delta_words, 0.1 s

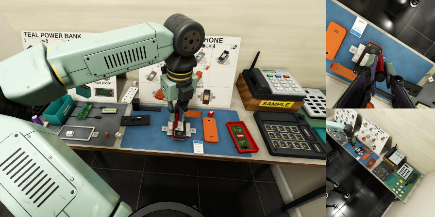R 41 373 340, 0 100 0, -90 0 -44, 13. Base. Head 4 45. Camera 1320, 0 71 70, 100 0 0

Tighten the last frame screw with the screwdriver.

R right 1 ccw 29 close 13 B500500500
